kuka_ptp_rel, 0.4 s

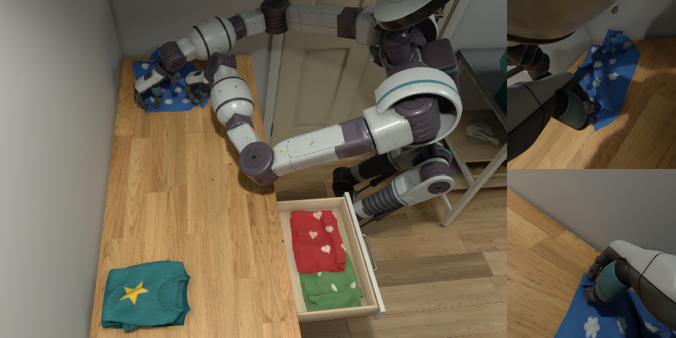R joints 104 27 -86 63 62 -48 29, 980 -123 821, 0 0 -100, 97 25 0, 19, tips 21 36 154, 30 77 155, 5 74 155. L joints 90 12 -72 88 31 -77 56, 786 -179 839, 0 -1 -100, -97 25 0, 0, tips 20 -47 154, 29 -64 155, 4 -59 153. Torso joints 424. Base. Camera 499 1084 2019, 2 -61 -79, -99 -10 5

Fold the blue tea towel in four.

R: PTP_REL {A1 0.02, A2 0.12, A3 0.03, A4 0.14, A5 -0.02, A6 -0.02, A7 0.02}
R: GRIP(0.0)
R: SET_thumb({thumb_x -0.2, thumb_y 4.8, thumb_z -0.8})
R: SET_index({index_x -0.2, index_y -7.6, index_z 0.1})
R: SET_middle({middle_x 0.0, middle_y -7.1, middle_z 0.2})
L: PTP_REL {A1 0.01, A2 0.02, A3 -0.01, A4 0.11, A5 -0.03, A6 -0.07, A7 0.05}
